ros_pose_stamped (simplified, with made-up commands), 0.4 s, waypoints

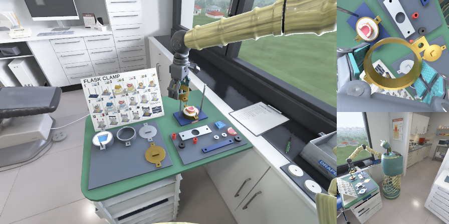R 767 -118 247, 0 0 -100, -80 60 0, 98. Base. Head -5 40. Camera 135 -8 656, 76 -7 -64, -9 -100 0
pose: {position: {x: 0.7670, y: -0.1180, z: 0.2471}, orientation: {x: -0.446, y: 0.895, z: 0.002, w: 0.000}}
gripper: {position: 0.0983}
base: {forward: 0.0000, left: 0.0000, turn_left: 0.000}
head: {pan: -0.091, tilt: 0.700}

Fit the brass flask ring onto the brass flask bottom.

pose: {position: {x: 0.8403, y: -0.2032, z: 0.2650}, orientation: {x: -0.453, y: 0.892, z: -0.001, w: 0.000}}
gripper: {position: 0.0884}
base: {forward: 0.0001, left: 0.0000, turn_left: 0.000}
head: {pan: -0.093, tilt: 0.700}
